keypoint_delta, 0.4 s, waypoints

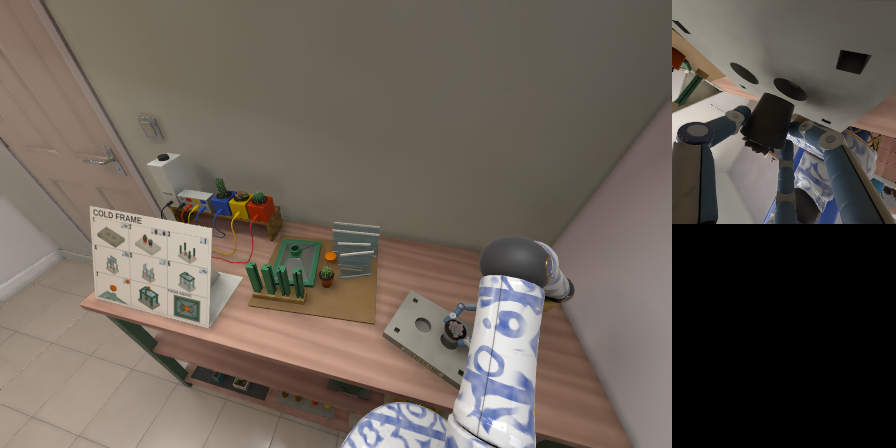R 328 642 304, -81 54 -24, 32 6 -95, 39, tips 0 -50 149, 11 8 149, -15 12 149. Base. Camera 723, 0 64 77, 100 0 0

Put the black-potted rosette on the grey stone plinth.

R495501496508507485493495512t500510499i499495499m503494497
